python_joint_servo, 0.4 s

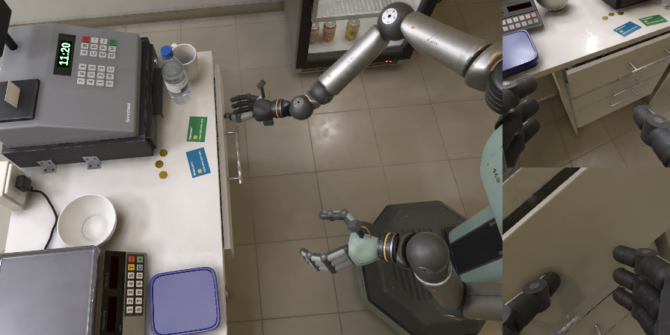R joints 70 61 -115 85 25 -39 -144, 723 -474 705, 92 -24 -31, -37 -80 -47, 50, tips 0 -34 145, 23 33 146, 0 33 147, -23 33 146. L joints 16 -7 -22 138 0 -96 82, 543 32 947, 79 -34 -51, -46 -88 -12, 90, tips 0 54 145, 23 -53 147, 0 -53 147, -23 -53 147. Torso joints 560. Camera 682 257 1855, 0 -41 -91, -100 8 -3
right.servo_j([1.219, 1.057, -2.005, 1.486, 0.442, -0.684, -2.519])
right.gripper.move(0.050)
right.move_thumb(0.000, -0.034, 0.145)
right.move_index(0.023, 0.033, 0.146)
right.move_middle(0.000, 0.033, 0.147)
right.move_ring(-0.023, 0.033, 0.146)
left.servo_j([0.274, -0.129, -0.381, 2.409, -0.004, -1.671, 1.424])
left.gripper.move(0.090)
left.move_thumb(0.000, 0.054, 0.145)
left.move_index(0.023, -0.053, 0.147)
left.move_middle(0.000, -0.053, 0.147)
left.move_ring(-0.023, -0.053, 0.147)
torso.move(0.560)

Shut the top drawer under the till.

right.servo_j([1.193, 0.899, -1.943, 1.252, 0.392, -0.683, -2.441])
right.gripper.move(0.054)
right.move_thumb(0.000, -0.038, 0.146)
right.move_index(0.023, 0.034, 0.146)
left.servo_j([0.273, -0.129, -0.382, 2.410, -0.004, -1.671, 1.424])
